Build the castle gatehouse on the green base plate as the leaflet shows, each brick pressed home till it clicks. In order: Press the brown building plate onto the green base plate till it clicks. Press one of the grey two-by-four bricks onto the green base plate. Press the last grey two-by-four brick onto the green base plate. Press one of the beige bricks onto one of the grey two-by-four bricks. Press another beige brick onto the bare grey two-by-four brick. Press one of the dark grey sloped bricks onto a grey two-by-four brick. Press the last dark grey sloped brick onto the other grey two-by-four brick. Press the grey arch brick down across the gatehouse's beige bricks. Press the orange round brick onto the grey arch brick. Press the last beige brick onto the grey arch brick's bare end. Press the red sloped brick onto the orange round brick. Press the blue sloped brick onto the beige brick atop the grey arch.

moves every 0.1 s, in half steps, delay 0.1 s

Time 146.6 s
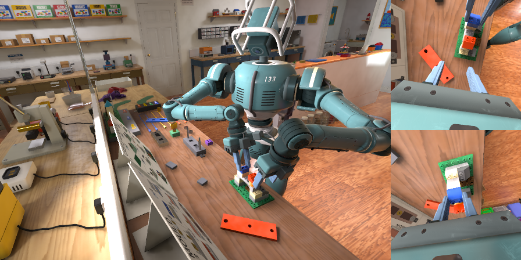C527 R543620405514594469590501543030e473578464 L553605370484595526591504541059e633572376

L532482478
L515494489
L505500497
hold
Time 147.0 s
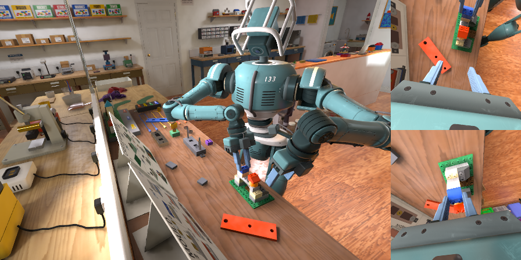C527 R543620405513594469590501543030e473578464 L558601367484595526591504541061e636570376

hold
R500502502502500500510
R500502502500500500506
R500500500500500500500
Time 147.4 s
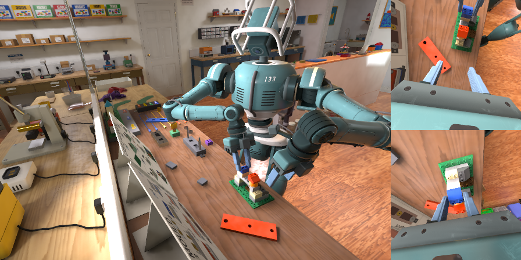C527 R543620405513594469590501543040e473578464 L559601367484595526591504541061e636571376

hold
R500494498
R500478498
R498456500
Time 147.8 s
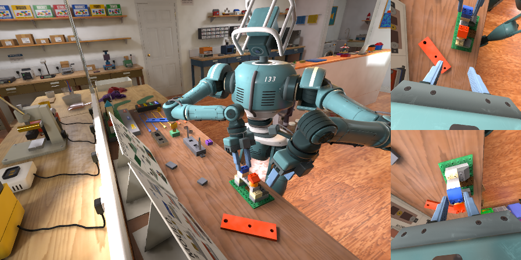C527 R543619405513594469590501543036e473578464 L559601367484595526591504541061e636571376

R483428511
R466406521500500500524
R458406530
R456418529
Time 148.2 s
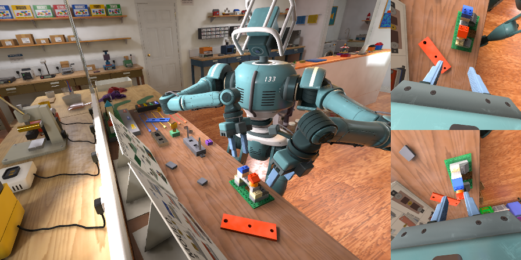C527 R538602408513594469590501543042e470570465 L559601367484595526591504541061e636571376

R464446525500500500500
R473472519
R486490509
hold
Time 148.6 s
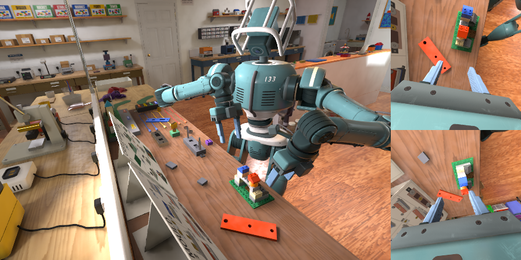C527 R531592413513594469590501543060e464564471 L559601367484595526591504541061e636571376

hold
hold
hold
hold
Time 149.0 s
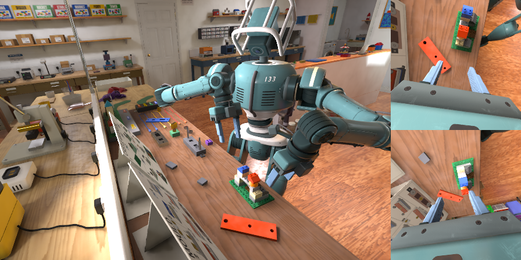C527 R531592413513594469590501543060e464564471 L559601367484595526591504541061e636571376

hold
hold
hold
hold
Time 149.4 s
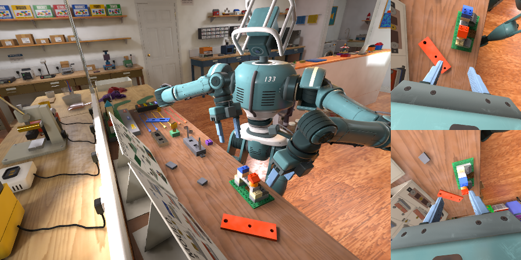C527 R531592413513594469590501543060e464564471 L559601367484595526591504541061e636571376

done
